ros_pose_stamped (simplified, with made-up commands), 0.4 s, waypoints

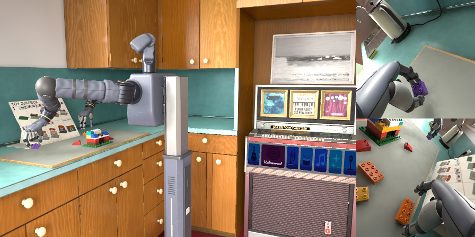R 662 -202 68, 0 0 -100, -11 99 0, 85, tips 15 -3 124, 24 97 126, 6 97 125, -10 40 66, -22 39 60. L 541 343 64, 0 0 -100, -37 -93 0, 27, tips 15 -24 124, 24 -66 125, 6 -66 125, -10 -40 64, -21 -39 58. Base. Camera -809 1490 413, 42 -90 -13, -91 -42 -1
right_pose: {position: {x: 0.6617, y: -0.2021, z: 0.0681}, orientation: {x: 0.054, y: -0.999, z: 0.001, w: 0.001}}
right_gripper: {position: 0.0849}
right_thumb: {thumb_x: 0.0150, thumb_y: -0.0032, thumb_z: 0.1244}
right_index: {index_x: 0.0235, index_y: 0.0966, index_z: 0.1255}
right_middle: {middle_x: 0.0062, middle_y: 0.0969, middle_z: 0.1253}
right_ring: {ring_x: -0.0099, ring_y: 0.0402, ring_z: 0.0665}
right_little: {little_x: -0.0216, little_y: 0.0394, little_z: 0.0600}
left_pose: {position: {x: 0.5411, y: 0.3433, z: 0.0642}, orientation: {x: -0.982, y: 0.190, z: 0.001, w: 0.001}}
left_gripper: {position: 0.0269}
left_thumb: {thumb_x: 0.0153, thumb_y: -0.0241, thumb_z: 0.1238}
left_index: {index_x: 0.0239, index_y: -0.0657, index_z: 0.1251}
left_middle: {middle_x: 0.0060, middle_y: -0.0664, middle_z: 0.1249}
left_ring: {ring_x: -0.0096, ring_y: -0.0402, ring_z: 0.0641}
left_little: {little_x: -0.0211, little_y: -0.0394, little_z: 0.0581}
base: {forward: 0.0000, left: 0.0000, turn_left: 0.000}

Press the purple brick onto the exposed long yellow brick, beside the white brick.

right_pose: {position: {x: 0.6617, y: -0.2022, z: 0.0681}, orientation: {x: 0.053, y: -0.999, z: 0.001, w: 0.001}}
right_gripper: {position: 0.0845}
right_thumb: {thumb_x: 0.0151, thumb_y: -0.0028, thumb_z: 0.1241}
right_index: {index_x: 0.0235, index_y: 0.0969, index_z: 0.1249}
right_middle: {middle_x: 0.0062, middle_y: 0.0963, middle_z: 0.1253}
right_ring: {ring_x: -0.0099, ring_y: 0.0403, ring_z: 0.0659}
right_little: {little_x: -0.0212, little_y: 0.0395, little_z: 0.0595}
left_pose: {position: {x: 0.5142, y: 0.2644, z: 0.0993}, orientation: {x: -0.951, y: 0.308, z: 0.000, w: 0.001}}
left_gripper: {position: 0.0112}
left_thumb: {thumb_x: 0.0172, thumb_y: -0.0478, thumb_z: 0.1169}
left_index: {index_x: 0.0220, index_y: -0.0527, index_z: 0.1212}
left_middle: {middle_x: 0.0060, middle_y: -0.0554, middle_z: 0.1209}
left_ring: {ring_x: -0.0096, ring_y: -0.0402, ring_z: 0.0611}
left_little: {little_x: -0.0202, little_y: -0.0405, little_z: 0.0546}
